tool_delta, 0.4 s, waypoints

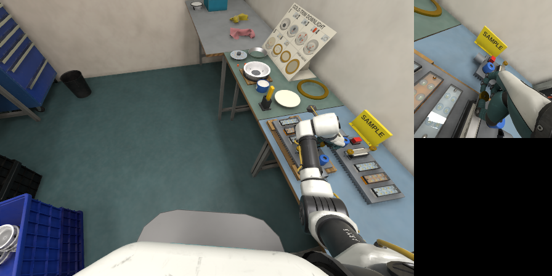R 510 648 409, 1 100 1, 98 -1 20, 6, tips 17 31 106, 25 60 107, 6 45 62, -10 43 56, -22 42 51. Base. Camera 709, 0 82 57, 100 0 0

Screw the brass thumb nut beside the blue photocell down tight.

R503502499500500525494t506515492i496486492m500500500r500500500l501499500 B500500500
